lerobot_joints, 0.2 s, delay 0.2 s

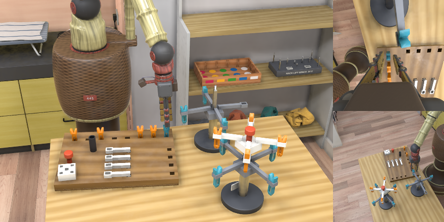R joints -31 25 30 85 4 38 -63, 546 332 110, 0 6 -100, 100 1 0, 29. Torso joints 276. Camera 1973 252 1059, -84 5 -54, 6 100 0
{"j1.pos": -31.5, "j2.pos": 25.1, "j3.pos": 30.3, "j4.pos": 85.0, "j5.pos": 4.4, "j6.pos": 37.7, "j7.pos": -62.7, "grip.pos": 22, "t1.pos": 275.7}

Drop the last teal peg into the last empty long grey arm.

{"j1.pos": -31.5, "j2.pos": 25.8, "j3.pos": 30.7, "j4.pos": 84.8, "j5.pos": 4.4, "j6.pos": 36.8, "j7.pos": -62.3, "grip.pos": 22, "t1.pos": 275.7}
